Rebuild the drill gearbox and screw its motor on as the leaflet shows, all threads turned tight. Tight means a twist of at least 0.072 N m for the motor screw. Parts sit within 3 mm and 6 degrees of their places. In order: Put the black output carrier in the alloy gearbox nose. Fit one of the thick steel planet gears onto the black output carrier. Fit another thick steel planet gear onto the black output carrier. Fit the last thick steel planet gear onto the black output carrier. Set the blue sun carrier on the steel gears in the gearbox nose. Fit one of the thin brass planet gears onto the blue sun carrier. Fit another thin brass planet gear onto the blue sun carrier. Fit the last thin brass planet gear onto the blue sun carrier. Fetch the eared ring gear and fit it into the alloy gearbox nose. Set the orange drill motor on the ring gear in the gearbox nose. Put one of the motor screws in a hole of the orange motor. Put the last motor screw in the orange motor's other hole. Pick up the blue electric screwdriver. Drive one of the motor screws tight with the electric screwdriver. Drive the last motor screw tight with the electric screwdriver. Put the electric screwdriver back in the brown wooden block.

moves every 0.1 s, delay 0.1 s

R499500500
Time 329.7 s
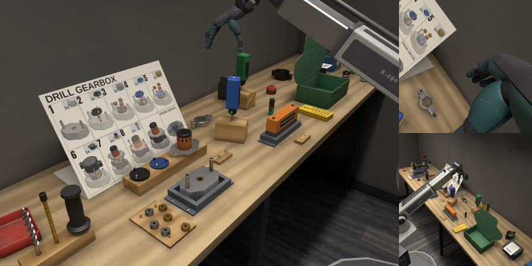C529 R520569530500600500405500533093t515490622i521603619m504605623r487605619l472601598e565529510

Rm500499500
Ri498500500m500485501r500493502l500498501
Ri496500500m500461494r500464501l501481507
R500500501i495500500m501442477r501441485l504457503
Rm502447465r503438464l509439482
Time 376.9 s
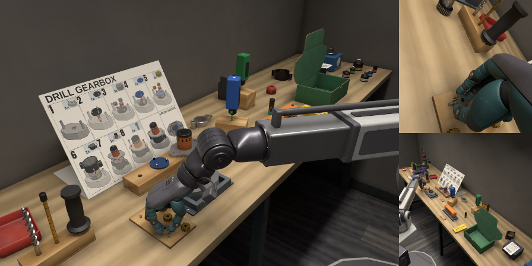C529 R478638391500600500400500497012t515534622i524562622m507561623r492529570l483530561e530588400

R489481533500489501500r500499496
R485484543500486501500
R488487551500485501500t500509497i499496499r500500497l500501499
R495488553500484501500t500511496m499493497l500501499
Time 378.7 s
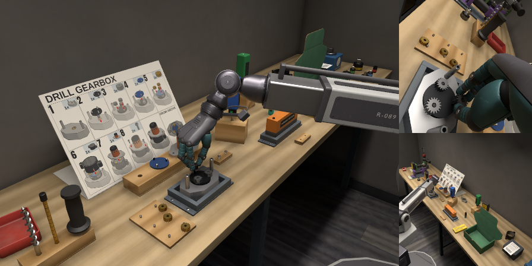C529 R495625436496600500419497441012t515535622i524562623m506561623r492529564l483531556e542578451

R500503500
R499504501
R499505501
R500506501
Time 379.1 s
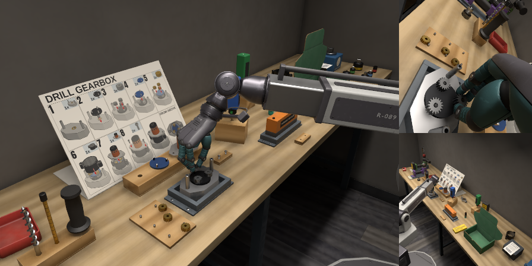C529 R495626436497600501419498441012t515535622i524562623m506561623r492529564l483531556e541579451

R500506501
R500506501
R500506501
hold
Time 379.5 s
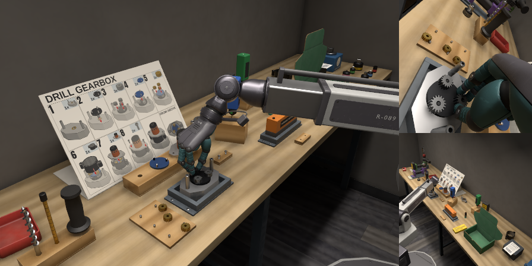C529 R495629436497600501419498441012t515535622i524562623m506561623r492529564l483531556e541581451

R500500501
Rt500511496m500491496
hold
hold
hold
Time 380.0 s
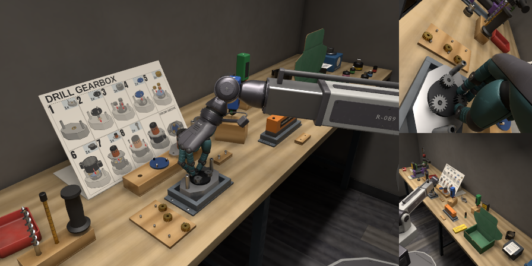C529 R495629435497600501419498441012t515535622i524562623m506561623r492529564l483531556e541581451

hold
Rt500510497i499496499m500493497r500500499
Rt500504499i500498500m500497499
Rt500499500i500501500m500501500r499500500l499500500
Rr499500500l499500500
Rt500499500i500501500r500500499l501500500
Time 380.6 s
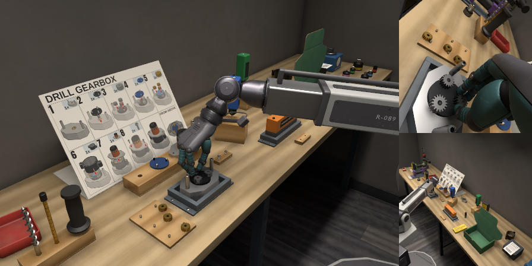C529 R495629435497600501419498441013t515534622i524562623m506562623r492529564l483531556e541581451

Rt500499500i500501500m500501500r501500500l501500500
Rt500497500i500503500m500502500
Rt500493500i500505500m500505500r500500503l500500502
Rt500493500l500500508
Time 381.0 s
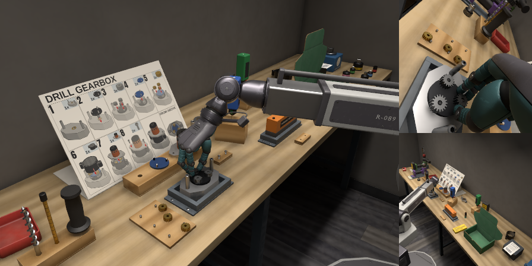C529 R495629435497600501419498441016t515533622i524564623m506564623r492529564l483531556e541581451

Rt500493500i500502500r499501509l500500510
R499499501t500495500
R499495501l500501506
R500489501t500500501r500501503l500501506
